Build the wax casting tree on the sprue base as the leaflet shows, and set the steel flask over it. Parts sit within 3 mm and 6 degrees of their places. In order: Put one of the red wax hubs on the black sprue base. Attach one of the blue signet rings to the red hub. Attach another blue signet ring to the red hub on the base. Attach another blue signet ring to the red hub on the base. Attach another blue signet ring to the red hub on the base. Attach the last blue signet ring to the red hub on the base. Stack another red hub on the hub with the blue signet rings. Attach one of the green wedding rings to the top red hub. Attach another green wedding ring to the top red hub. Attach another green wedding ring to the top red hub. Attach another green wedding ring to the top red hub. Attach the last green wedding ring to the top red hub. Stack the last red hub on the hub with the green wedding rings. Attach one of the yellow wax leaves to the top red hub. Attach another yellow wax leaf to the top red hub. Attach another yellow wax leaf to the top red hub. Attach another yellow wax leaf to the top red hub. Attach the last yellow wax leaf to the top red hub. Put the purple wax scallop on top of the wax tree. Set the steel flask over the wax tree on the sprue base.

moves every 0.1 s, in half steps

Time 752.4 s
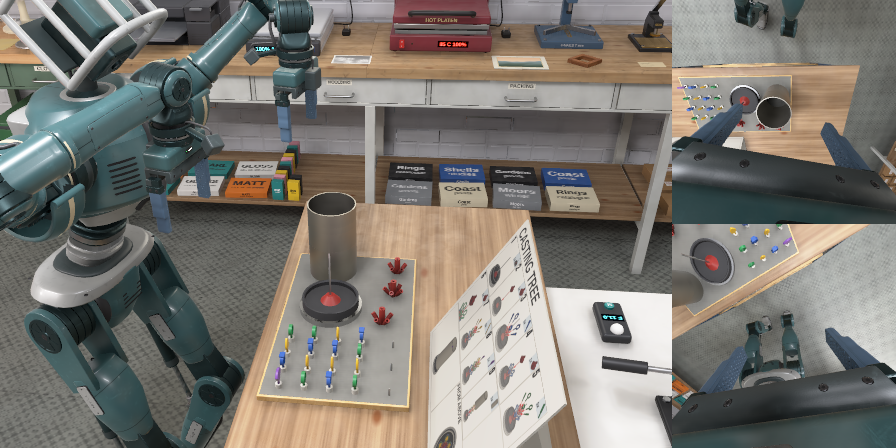C531 R433641494499600500464500407110e388599435 L477635561500600500537500593110e461587635

hold
R500494500 L500494500
R500480500e500482500 L500480500e500482500
R500464500e500464500 L500464500e500464500
R500454500e500454500 L500454500e500454500
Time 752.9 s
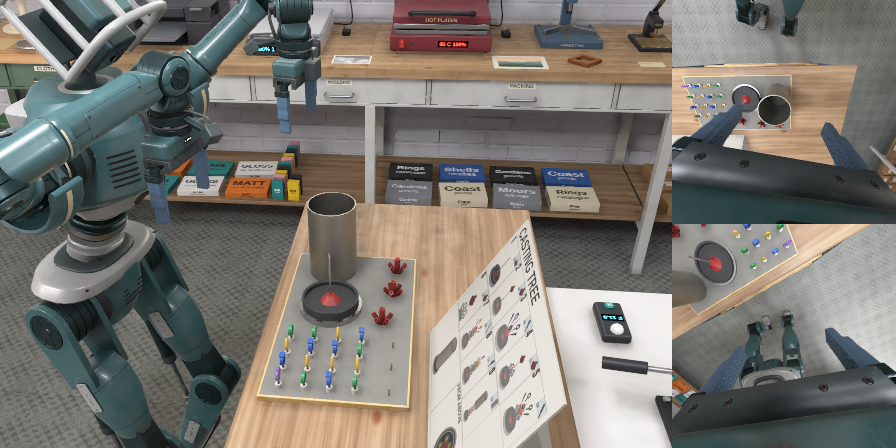C531 R433635494499600500464500407110e388595435 L477629561500600500537500593110e460583635

R500454500e500456500 L500454500e500456500
R500458500e500458500 L500458500e500458500
R500472500e501466498 L500472500e502466501
hold
hold
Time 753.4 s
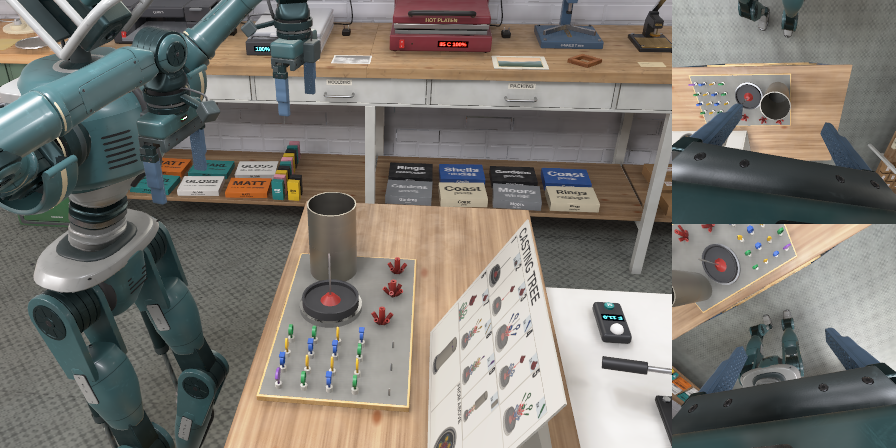C531 R433628494499600500464500407110e388586435 L477622561500600500537500593110e461574635

hold
hold
hold
B500501501
B501505508
B502513519
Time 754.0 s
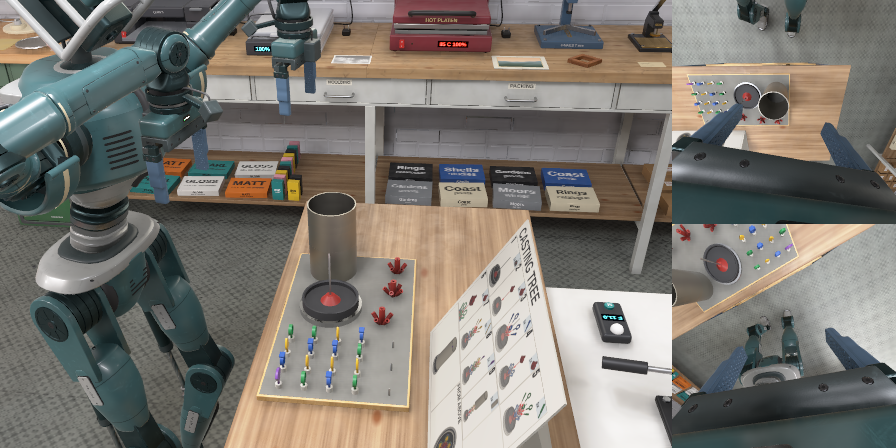C531 R434628494499600501465500406110e389586436 L477622562500600500536500593110e460574636

B502521531
B502528540
B503531545
B503532546
B503530544
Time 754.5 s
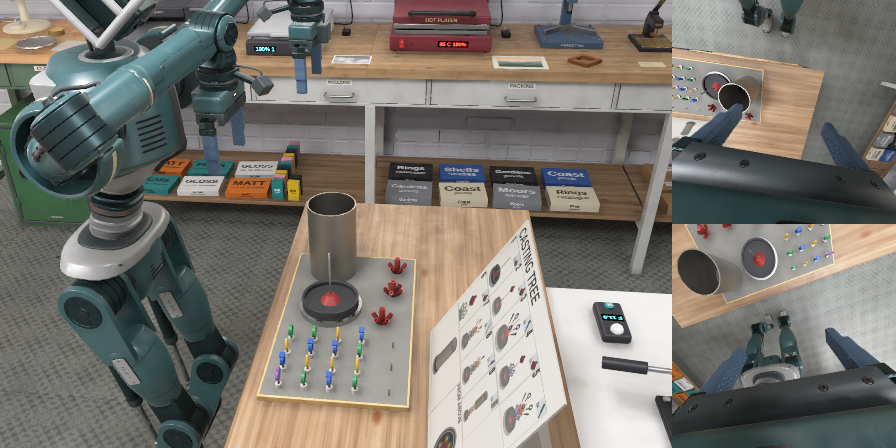C531 R450628520499600500480500402110e413586452 L482622594500600500521500598110e454574661

B502526539
B502519530
B501512518
hold
hold
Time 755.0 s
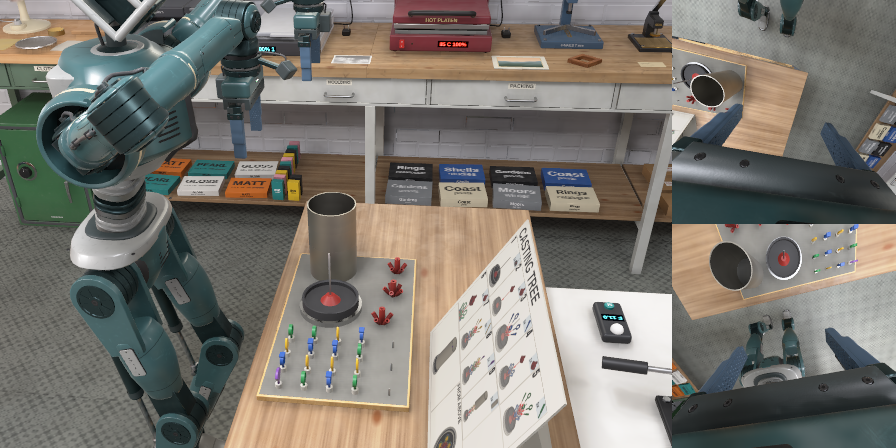C531 R456628533499600500488500401110e427586465 L482622609500600500513500599110e448574676

hold
hold
hold
hold
hold
hold
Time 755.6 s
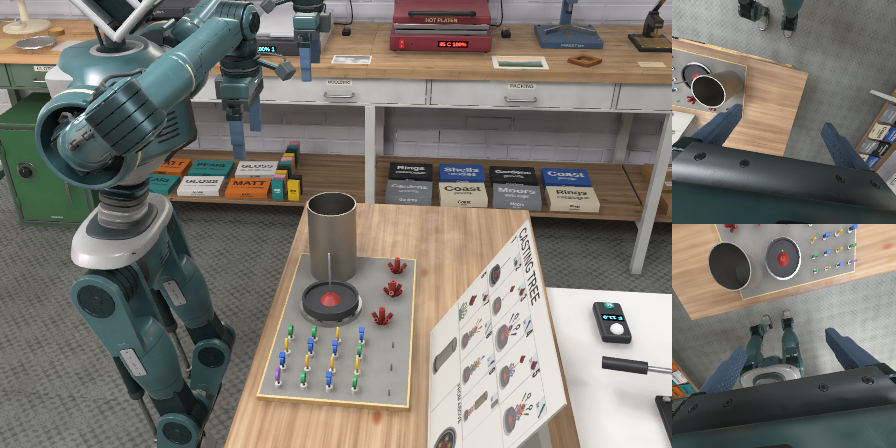C531 R456628532499600500488500401110e426586464 L482622609500600500513500599110e448574676

hold
R498502506504498501500
R497504513509498502500
R494504521514496505500
R491504528520496507500e498506496
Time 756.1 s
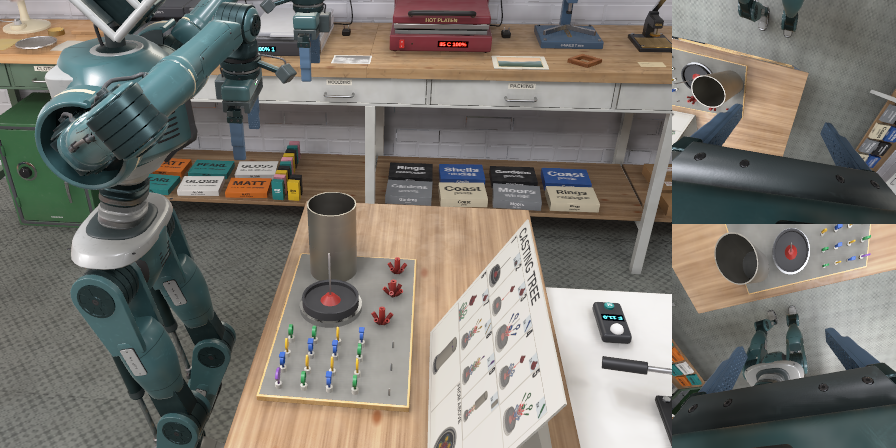C531 R455629536496600508490507401110e427587464 L482622609500600500513500599110e448574676

R489504537527494508500e496508495
R488502546531494509500e496512489
R486498552537494511500e498518489
R488492556543496510500e495522486
R488484562548496509500e494524485
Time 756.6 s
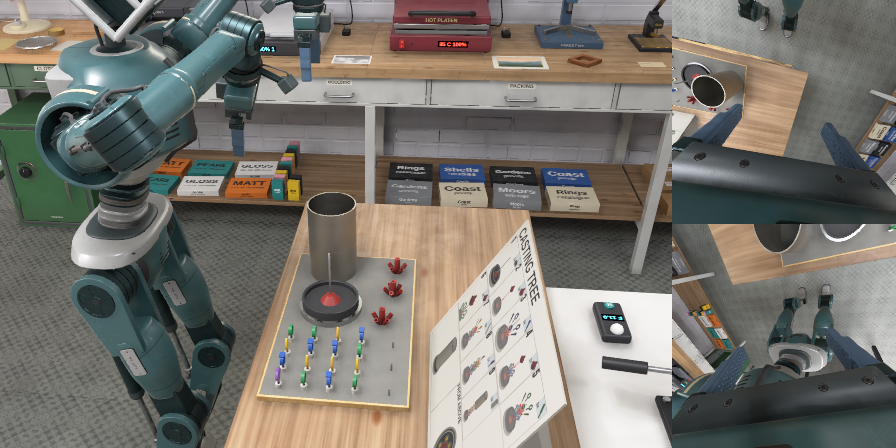C531 R452628547488593535492535407110e426591461 L482622609500600500513500599110e448574676

R491474564553500510500e494524485
R497464566557504511500e492526484
R506454562560508510500e492528484
R515444557561512509500e491530483
R528432549564518509500e488528483
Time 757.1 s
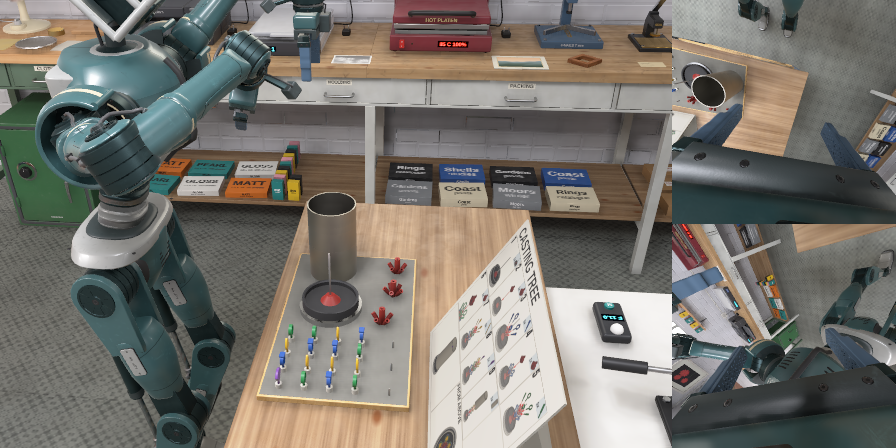C531 R453618564485562577484576437110e424598457 L482622609500600500513500599110e448574676

R542426537566526510500e485532481
R560426520564534509500e483532482
R576426503562542512500e483534482
R595432484558550516500e484530485
R612444465554556521500e485530486
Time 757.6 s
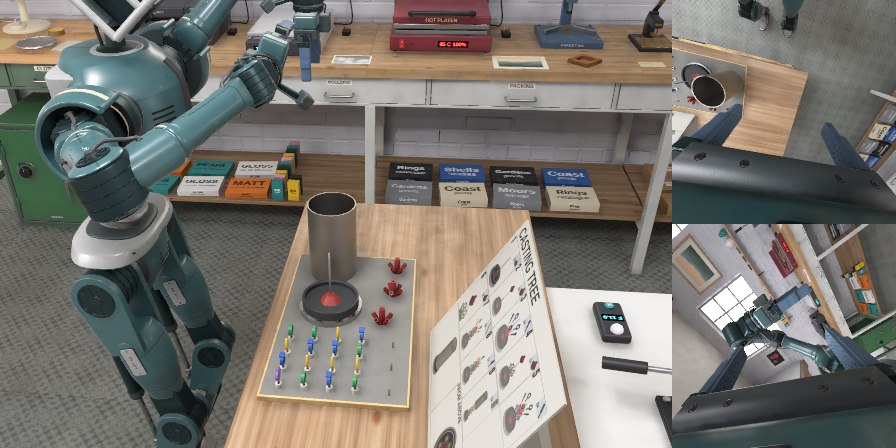C531 R474597567518505598462592502110e420606453 L482622609500600500513500599110e448574676

R626464443548562529500e487530487
R641488421545568540500e490522493
R651518404543570553500
R652556392540572566500
R645588382540572576500e514510505
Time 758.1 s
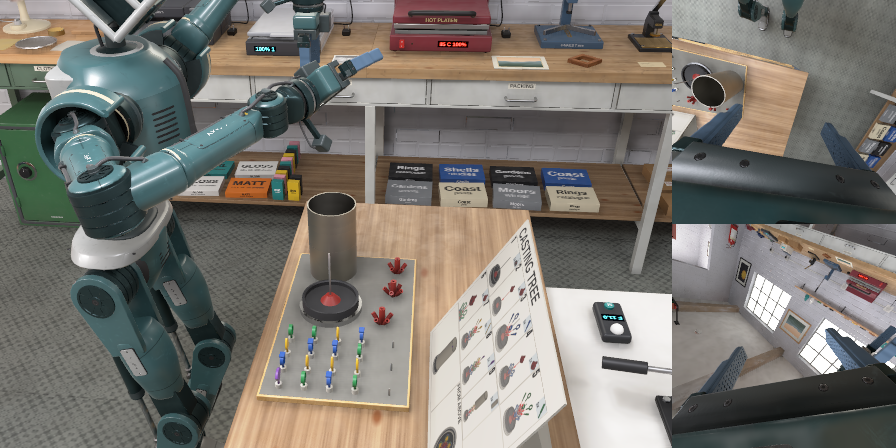C531 R512602543575495566448557564110e419611451 L482622609500600500513500599110e448574676

R625618379540570583500e518512506
R597636386540566586500
R570646395540566586500
R544642406540566586500
R520632417543566583500
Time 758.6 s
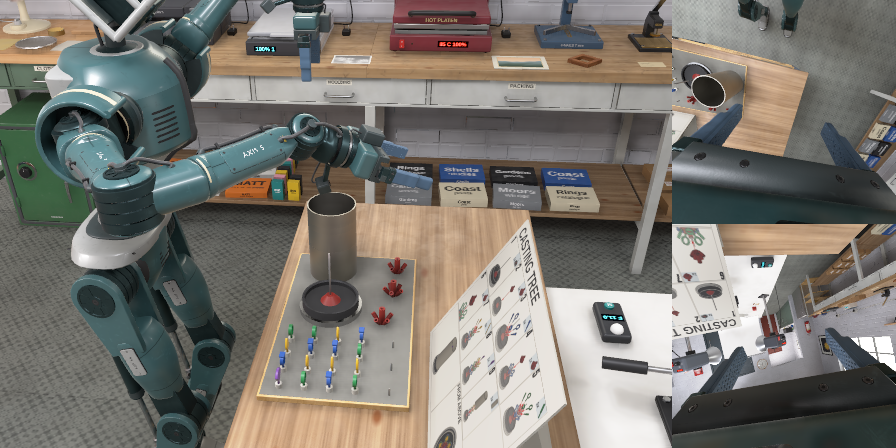C531 R531635516588541524474499597110e425612454 L482622609500600500513500599110e448574676

R499616429542568577500e533486523
R483598439539570570500e532480524
R474574452536572565500e535482527
R465554466534572558500e532480527
R461536475530570553500e526476525
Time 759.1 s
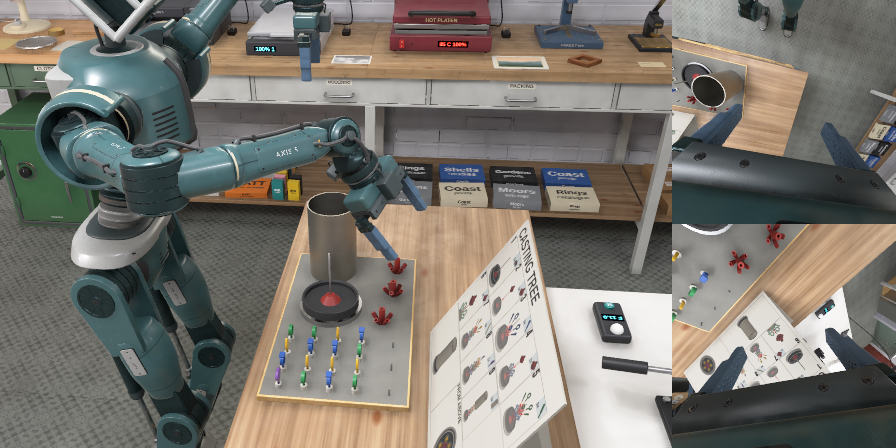C531 R525660501550587498555470578110e433609460 L482622609500600500513500599110e448574676

R459522484526566548500e528480526
R460510492522562544500e523480525
R462500497517556538500e520482523
R466494502513550533500e517484521
R471490505511542528500e517484521
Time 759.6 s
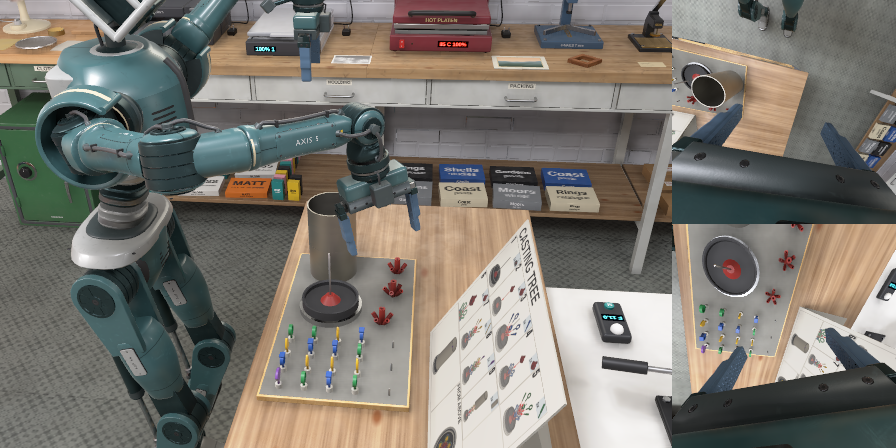C531 R515661500515599497593487533110e439604466 L482622609500600500513500599110e448574676

R475488506507534523500e512486517
R480488507505528519500e509488514
R484490505505522514500e507490510
R489492504503514510500
R493496502501508506500
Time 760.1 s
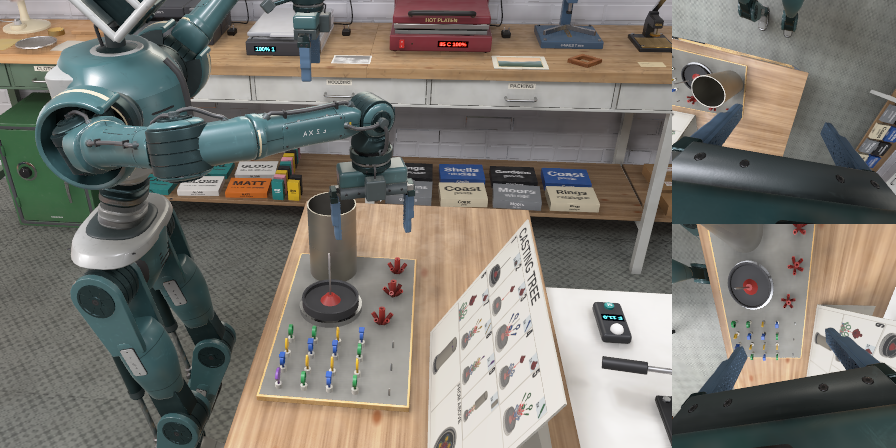C531 R510658501501600500599499513110e441601470 L482622609500600500513500599110e448574676

hold
hold
L501504496499496502500
L500508490498492503500
L502512481496484505500
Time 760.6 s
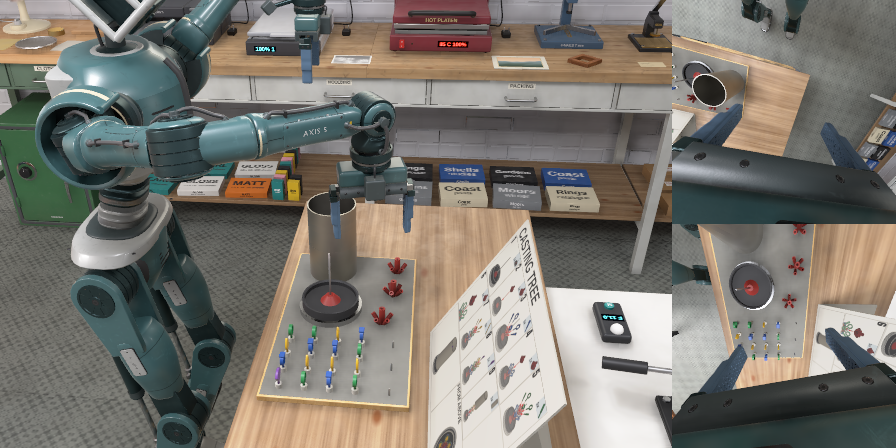C531 R510658501500600500599500511110e441601470 L482623608499600499510501599110e449574675

L504516475494478505500
L504522468492472507500
L505526464491468508500
L505528461490466510500
L505528461490466510500e512500484
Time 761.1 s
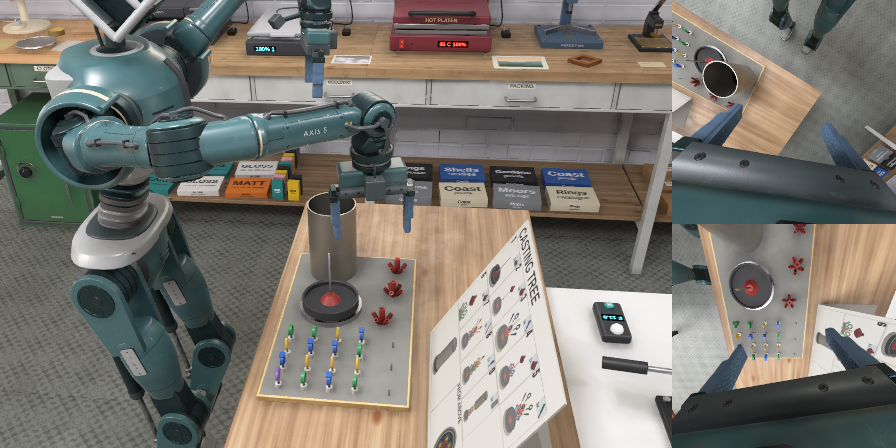C531 R510658501500600500599500512110e441601470 L483629598492599490481508598110e453575671

L505526461490466510500
L505524461491466508500
L508526460491466508500
L508528460488466509500
L508526460488466509500
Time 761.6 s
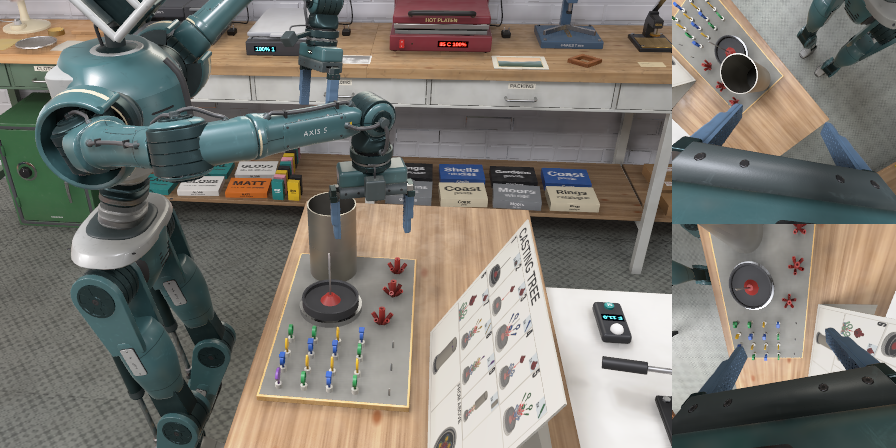C531 R510658501500600500599500512110e441601470 L485637588489597478450513586110e456576667

L506526462491466508500e509502484
L508526460491466508500e509500482
L506526459490466510500e509502484
L508524460490466510500
L508526463491466508500
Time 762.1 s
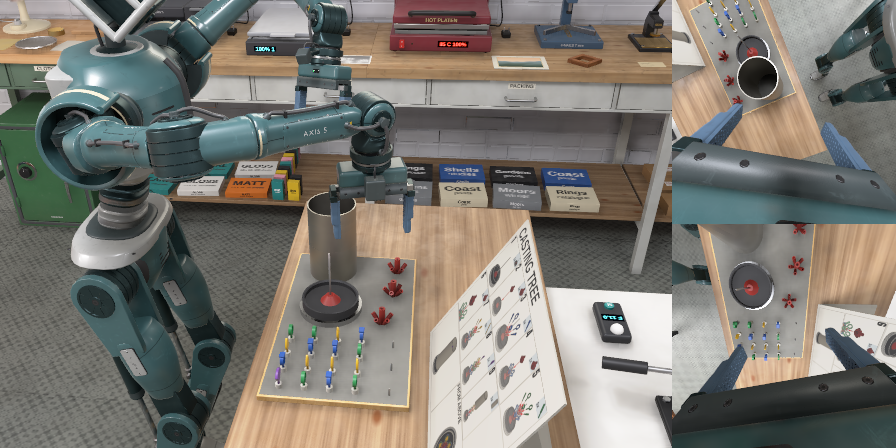C531 R510658501500600500599500512110e441601470 L487643578489594468427514567110e459577662

L508526460490466507500
L506526459488466509500
L508526460490466510500
L509526462490466510500
L509524462491466508500
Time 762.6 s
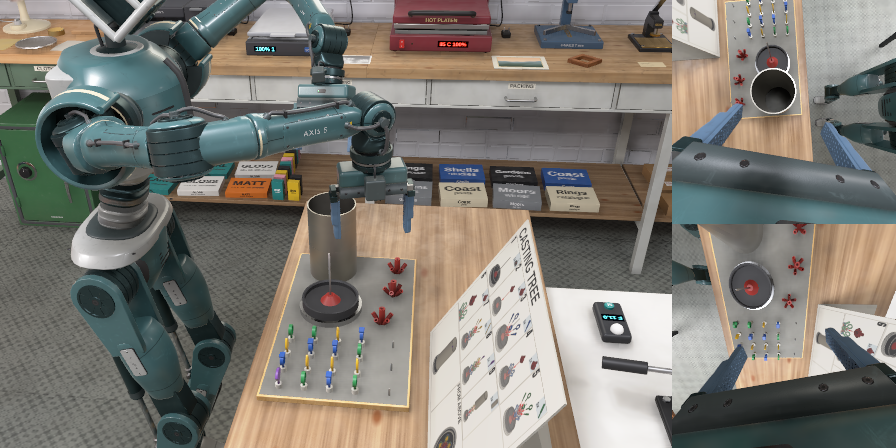C531 R510658501500600500599500512110e441601470 L489650567494590456407512536110e462578657

L506526462491466508500e505492471
L508526460491466508500
L509526462490466510500
L509526462490466510500
L509526464491466508500
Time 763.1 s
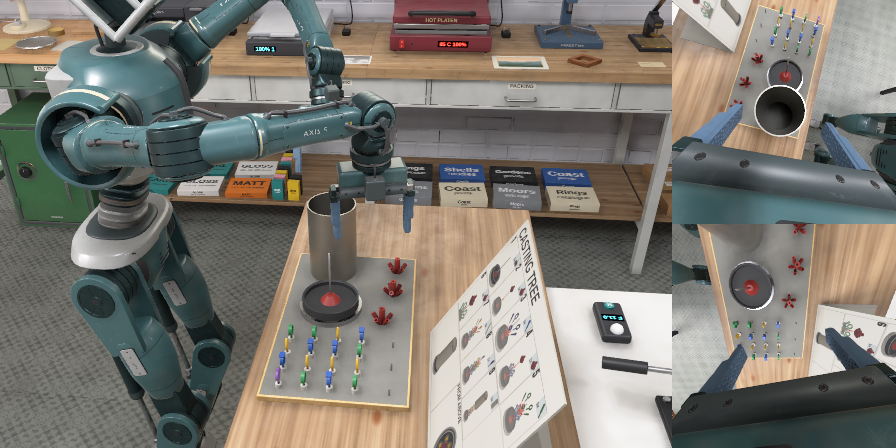C531 R510658501500600500599500512110e441601470 L491658557502585448400505505110e464577649

L508524466492470507500
L506518469492474507500
L506514479494482505500
L503508490496488502500
L501504496
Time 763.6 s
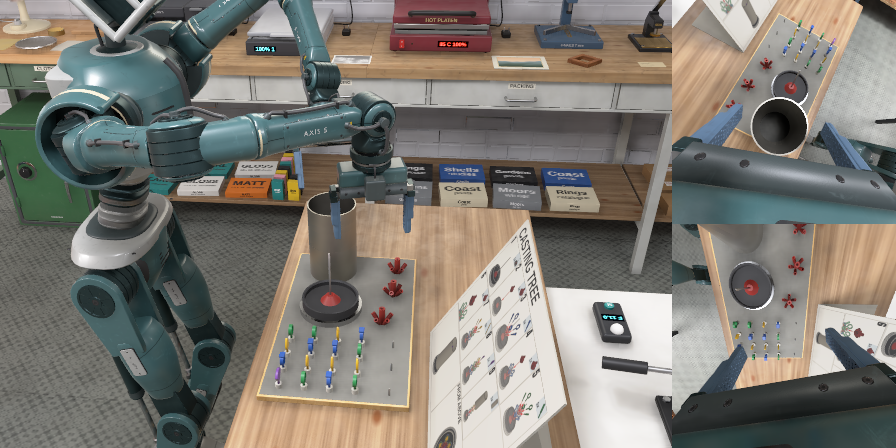C531 R510658501500600500599500512110e441601470 L493662551508583445401500486110e464576641

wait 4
L500500500
hold
hold
L501512498
L501524496
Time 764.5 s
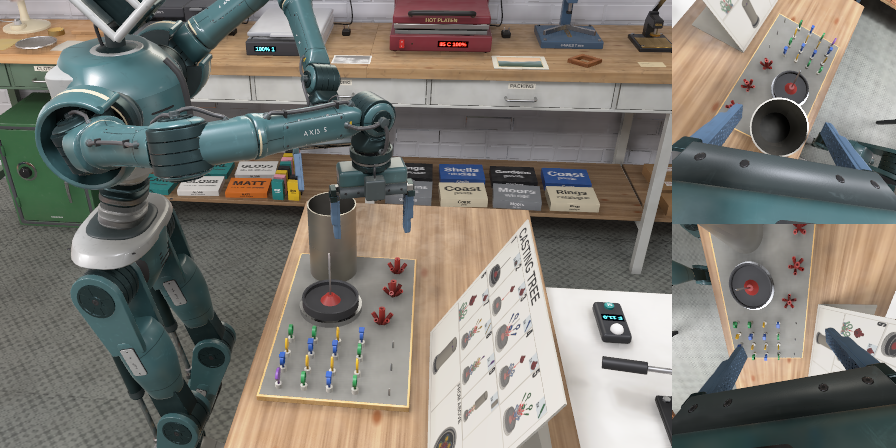C531 R510658501500600500599500512110e441601470 L493663551508583445401500486110e465576640

L501538496
L501544496500502500500
L500548497
L500548500
L500546500
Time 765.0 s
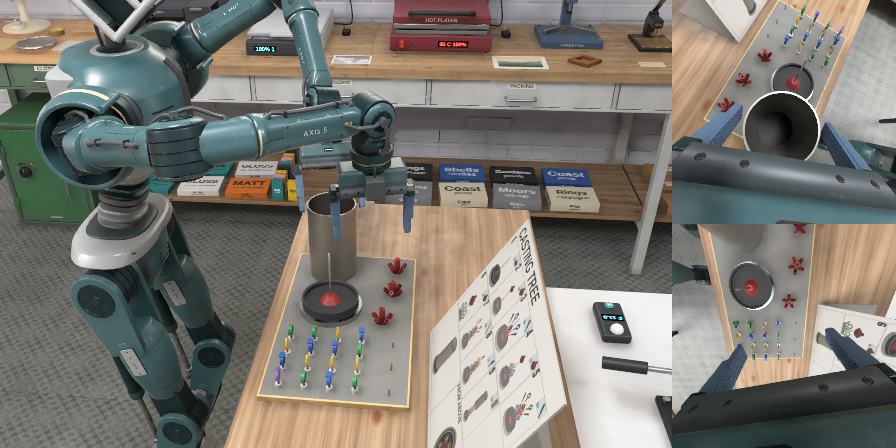C531 R510658501500600500599500512110e441601470 L493675550507583445401500487110e468582636

L500544500
L500538500
L503526500
L500514500
hold
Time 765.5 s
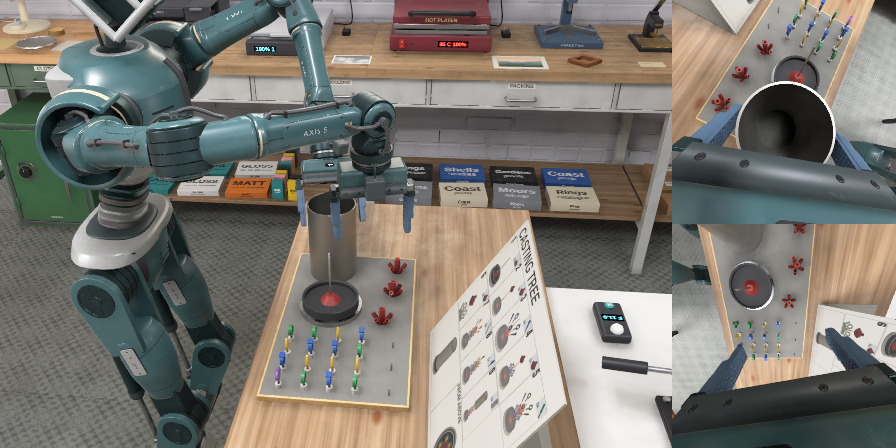C531 R510658501500600500599500512110e441601470 L493682550507583444401500487110e471586634

hold
L500500500500500500476
hold
hold
hold
